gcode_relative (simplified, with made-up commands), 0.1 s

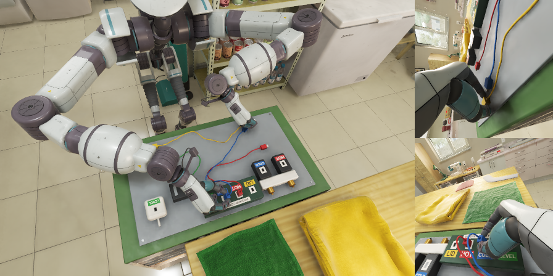R 895 -9 76, 4 76 -65, 99 -14 -10, 4, tips 21 41 153, 24 76 155, 9 56 81. L 601 259 27, -5 68 -74, -100 -8 0, 10, tips 21 -36 154, 23 -79 155, 9 -55 93. Base. Camera 1080 -190 840, -48 24 -85, 37 93 5

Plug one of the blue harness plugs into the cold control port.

T1 G91 G1 X0.2 Y0.1 Z-2.2 A0.0 B0.0 C0.0 S0.0
T2 G91 G1 X0.0 Y0.0 Z0.0 A0.0 B0.0 C0.0 S10.8
